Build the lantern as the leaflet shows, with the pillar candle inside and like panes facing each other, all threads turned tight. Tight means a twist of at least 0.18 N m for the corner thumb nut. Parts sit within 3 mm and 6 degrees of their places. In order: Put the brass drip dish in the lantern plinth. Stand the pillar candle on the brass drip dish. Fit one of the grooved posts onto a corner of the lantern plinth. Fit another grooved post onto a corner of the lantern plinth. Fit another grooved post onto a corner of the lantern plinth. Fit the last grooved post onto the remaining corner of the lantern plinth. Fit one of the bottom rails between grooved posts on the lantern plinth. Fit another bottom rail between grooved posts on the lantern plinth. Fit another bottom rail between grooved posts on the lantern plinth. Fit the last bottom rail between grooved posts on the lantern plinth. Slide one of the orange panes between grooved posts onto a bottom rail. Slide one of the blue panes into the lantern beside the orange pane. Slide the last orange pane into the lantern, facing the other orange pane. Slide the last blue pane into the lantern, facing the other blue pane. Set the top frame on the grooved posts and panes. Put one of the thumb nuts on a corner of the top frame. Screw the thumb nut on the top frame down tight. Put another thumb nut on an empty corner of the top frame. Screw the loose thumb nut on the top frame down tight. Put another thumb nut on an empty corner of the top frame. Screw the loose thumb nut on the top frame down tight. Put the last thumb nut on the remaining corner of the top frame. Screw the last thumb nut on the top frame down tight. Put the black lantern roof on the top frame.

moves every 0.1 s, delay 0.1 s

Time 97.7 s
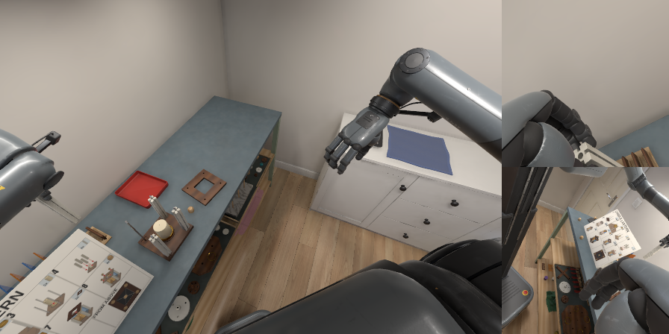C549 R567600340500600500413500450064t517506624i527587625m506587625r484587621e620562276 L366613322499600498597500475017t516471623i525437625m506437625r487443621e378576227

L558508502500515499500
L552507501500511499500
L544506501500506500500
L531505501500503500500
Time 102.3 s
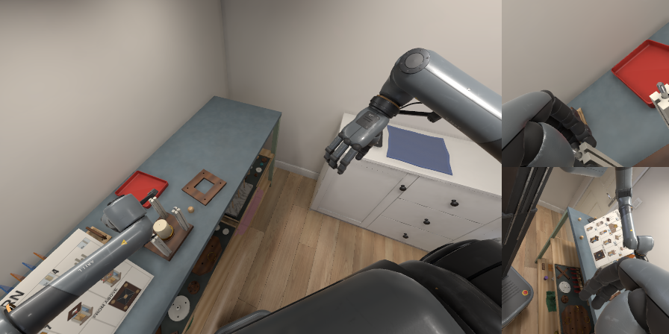C549 R567600340500600500413500450064t517506624i527587625m506587625r484587621e620562276 L397663324498600498593502463017t516470623i525438625m506437625r487443621e392599232

L500503500500504500500
L501502500500505499500
L501502500500506499500
L501503500500507500500
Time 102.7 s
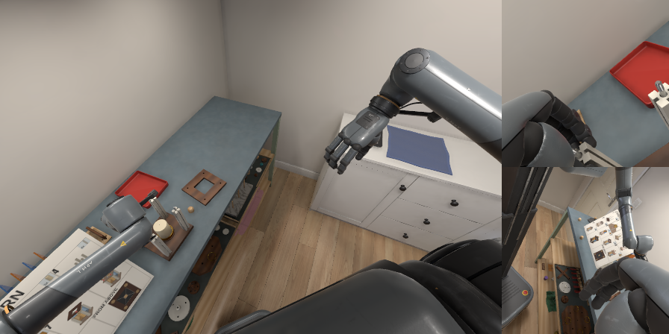C549 R567600340500600500413500450064t517506624i527587625m506587625r484587621e620562276 L397663324498600499590502457017t516470623i525438625m506437625r487443621e390598230

L501502500499507500500
L501502500499506500500
L501503501500504500500
hold
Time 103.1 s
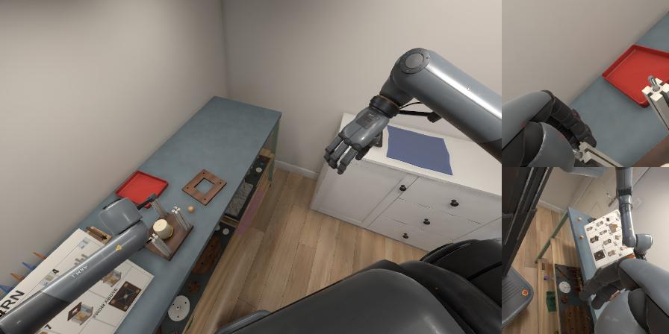C549 R567600340500600500413500450064t517506624i527587625m506587625r484587621e620562276 L397663324497600499586502450017t517471623i525437625m506438625r487443621e389597229

L501502500500498499500
L501502500500495499500
L501502501499495500500e501501505
L501502500499496500500
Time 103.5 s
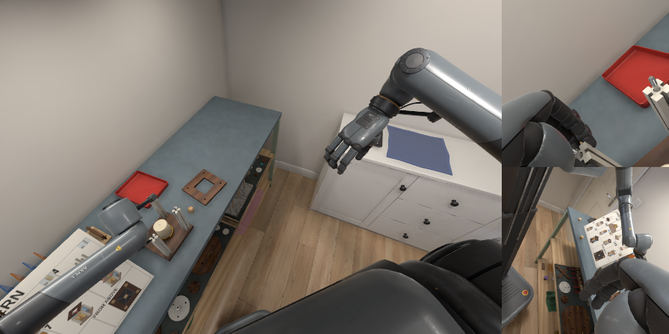C549 R567600340500600500413500450064t517506624i527587625m506587625r484587621e620562276 L397663324498600499588502453017t517470623i525437625m506438625r487443621e390597230

hold
hold
L500500500500500500500
hold
hold
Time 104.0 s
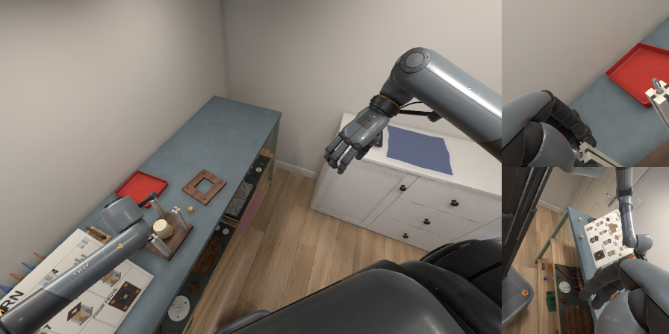C549 R567600340500600500413500450064t517506624i527587625m506587625r484587621e620562276 L397663324497600499589502455017t517470623i525437625m506437625r487443621e390597230

hold
L500500500
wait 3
Lt503485496m500507497
Lt502493499i500505499m500503499
Lt499500500i500499500m500499500
Lt500501500r500499500
Lt500501500i500498500m500498500r500498500
Lt500502500i500498500m500498500r500497500
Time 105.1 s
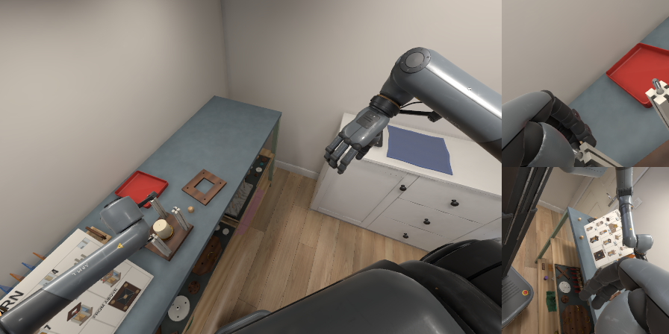C549 R567600340500600500413500450064t517506624i527587625m506587625r484587621e620562276 L397663324497600499589502455020t516472623i525436625m506436625r487443621e390597230

Lt500503500i500497500m500497500r500496500
Lt500508500i501492500m500492500r499490500
Lt500506500r499490500
Lr499490500
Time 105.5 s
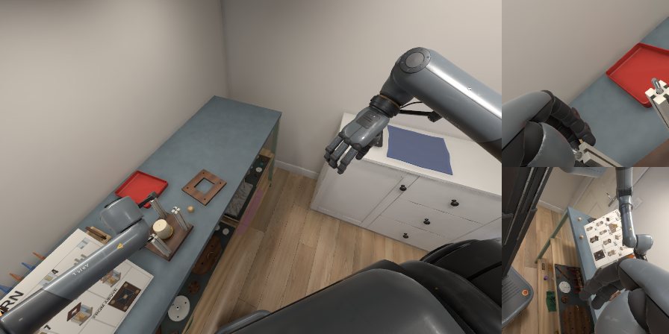C549 R567600340500600500413500450064t517506624i527587625m506587625r484587621e620562276 L397663324497600499589502455027t516476623i525432625m506432625r486438621e390597230

Lr499493500
hold
hold
hold
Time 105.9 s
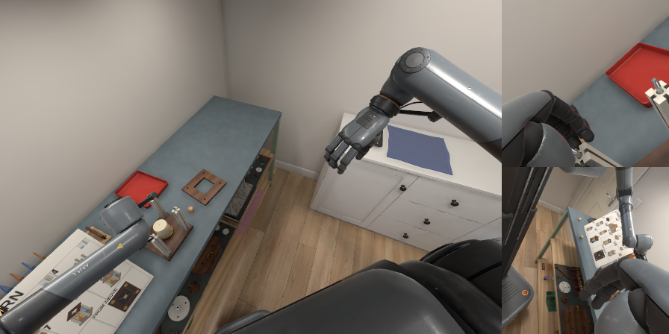C549 R567600340500600500413500450064t517506624i527587625m506587625r484587621e620562276 L397663324497600499589502455036t516479623i526427625m506427625r485427621e390597230

hold
L500495500
L500488500
L500480500
L500474499
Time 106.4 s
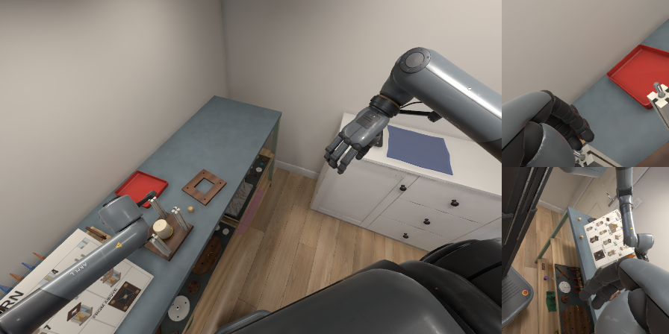C549 R567600340500600500413500450064t517506624i527587625m506587625r484587621e620562276 L397661324497600499589502455036t516480623i526427625m506427625r485427621e389596230

L500475499
L500481500
L500489500
hold
